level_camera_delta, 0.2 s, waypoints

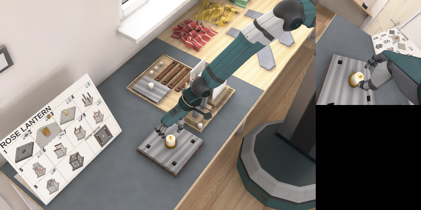R 44 1083 752, -2 100 1, -94 -1 -34, 48, tips 15 15 125, 24 78 125, 6 78 126. Base. Camera 1197, -1 77 64, 100 1 0

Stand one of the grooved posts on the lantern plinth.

R505448507503497502489t500506500i500495500m500494500 B500500500
